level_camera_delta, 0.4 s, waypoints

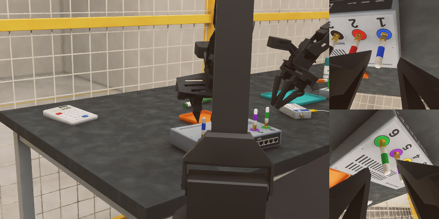R 286 265 1072, -56 83 -5, 10 1 -99, 30. L 95 268 939, -9 83 55, -99 0 -17, 30. Camera 376, 0 26 97, 100 -2 0

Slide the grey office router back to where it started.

R497511500500500499492 L500516509499500500492
